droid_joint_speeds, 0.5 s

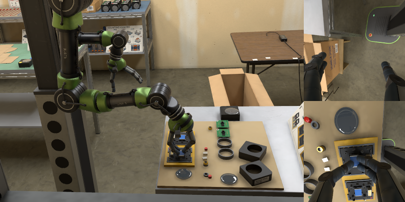R joints 9 -16 116 7 -61 169, 425 -265 982, 0 0 -100, -100 0 0, 6, tips 0 -9 145, 12 14 147, -12 14 147. L joints 0 -57 145 0 -108 0, 136 220 1031, 34 0 -94, -94 0 -34, 126, tips 0 75 145, 12 -74 147, -12 -74 147. Torso joints 811. Base. Camera 489 -1396 1762, -13 88 -45, 99 11 -6

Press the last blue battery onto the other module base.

[0.00, 0.00, -0.06, 0.00, 0.05, -0.01, 1.00, 0.000, 0.000, 0.000, 0.000, 0.000, 0.000, 0.000, 0.000, 0.000, -0.01, 0.00, 0.00, 0.00, -0.01, 0.01, 0.00, 0.000, 0.000, 0.000, 0.000, 0.000, 0.000, 0.000, 0.000, 0.000, 0.000, 0.000, 0.000, 0.000]
